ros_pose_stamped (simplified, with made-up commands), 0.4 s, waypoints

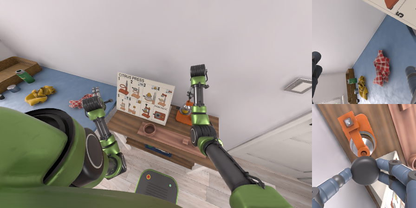R 712 -66 338, -3 2 -100, -92 38 4, 34, tips 0 -25 144, 12 26 146, -12 27 146. L 461 567 340, 70 63 -34, -26 -23 -94, 126, tips 0 75 145, 12 -74 147, -12 -74 147. Base. Camera 106 25 911, 58 19 -79, 31 -95 0
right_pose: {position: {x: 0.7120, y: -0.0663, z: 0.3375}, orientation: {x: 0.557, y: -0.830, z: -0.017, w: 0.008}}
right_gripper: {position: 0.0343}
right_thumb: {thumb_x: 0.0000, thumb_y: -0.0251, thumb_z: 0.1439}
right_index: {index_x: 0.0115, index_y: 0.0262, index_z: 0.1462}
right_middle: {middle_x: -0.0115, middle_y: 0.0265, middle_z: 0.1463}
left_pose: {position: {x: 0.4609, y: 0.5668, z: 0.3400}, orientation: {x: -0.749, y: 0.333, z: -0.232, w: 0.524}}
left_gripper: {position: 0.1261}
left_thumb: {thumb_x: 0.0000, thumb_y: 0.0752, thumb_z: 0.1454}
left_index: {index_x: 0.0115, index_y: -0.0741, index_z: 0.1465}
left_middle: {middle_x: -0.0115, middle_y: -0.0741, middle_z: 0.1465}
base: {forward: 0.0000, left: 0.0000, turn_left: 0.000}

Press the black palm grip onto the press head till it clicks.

right_pose: {position: {x: 0.7115, y: -0.0668, z: 0.3247}, orientation: {x: 0.557, y: -0.830, z: -0.016, w: 0.008}}
right_gripper: {position: 0.0199}
right_thumb: {thumb_x: 0.0000, thumb_y: 0.0044, thumb_z: 0.1315}
right_index: {index_x: 0.0115, index_y: 0.0003, index_z: 0.1363}
right_middle: {middle_x: -0.0115, middle_y: 0.0006, middle_z: 0.1363}
left_pose: {position: {x: 0.4607, y: 0.5667, z: 0.3401}, orientation: {x: -0.749, y: 0.333, z: -0.232, w: 0.524}}
base: {forward: 0.0002, left: 0.0000, turn_left: 0.000}
